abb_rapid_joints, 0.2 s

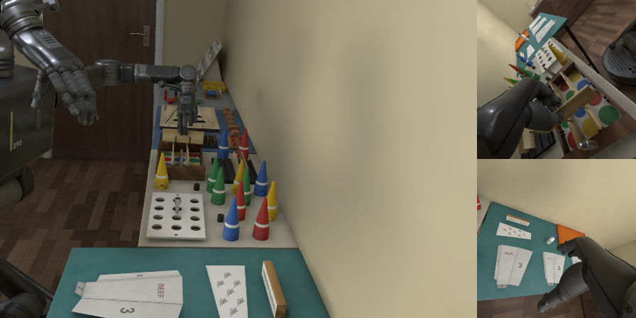R joints 144 63 -83 104 -85 108 -131, 401 -320 435, 0 0 -100, 99 -15 0, 96, tips 15 -12 123, 21 106 124, 4 106 125, -13 107 122, -28 104 102. L joints 59 89 -50 75 129 -89 -93, 386 531 121, 9 -4 -99, -20 98 -6, 0, tips 14 -40 124, 23 -54 125, 5 -53 125, -10 -43 56, -22 -42 51. Torso joints 212. Base. Camera 819 -1018 680, -12 92 -38, 98 17 10
T_ROB_R: MoveAbsJ [143.7,62.6,-82.7,104.1,-85.3,107.9,-131.2], vmax, fine, tool0;
T_ROB_R: g_MoveTo 96.0;
T_ROB_R: Set_thumb [15.0,-12.0,123.1];
T_ROB_R: Set_index [21.1,105.6,124.2];
T_ROB_R: Set_middle [3.9,106.3,125.3];
T_ROB_R: Set_ring [-12.5,106.7,121.6];
T_ROB_R: Set_little [-28.1,104.4,102.2];
T_ROB_L: MoveAbsJ [59.3,88.6,-50.4,75.0,129.1,-88.8,-93.5], vmax, fine, tool0;
T_ROB_L: g_MoveTo 0.0;
T_ROB_L: Set_thumb [13.6,-40.3,124.1];
T_ROB_L: Set_index [23.2,-54.5,125.2];
T_ROB_L: Set_middle [5.3,-53.3,125.2];
T_ROB_L: Set_ring [-9.9,-43.0,56.1];
T_ROB_L: Set_little [-21.9,-42.0,50.8];
Set_torso [212.5];
Set_base [0.0,0.0,0.0];

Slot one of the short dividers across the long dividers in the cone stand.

T_ROB_L: MoveAbsJ [56.8,92.0,-52.3,77.9,133.3,-83.6,-94.9], vmax, fine, tool0;
T_ROB_L: Set_thumb [13.4,-60.8,115.6];
T_ROB_L: Set_index [21.3,-43.5,120.2];
T_ROB_L: Set_middle [5.1,-43.3,120.1];
T_ROB_L: Set_ring [-10.1,-42.8,56.0];
T_ROB_L: Set_little [-21.5,-42.0,50.7];
Set_base [0.0,0.1,0.0];
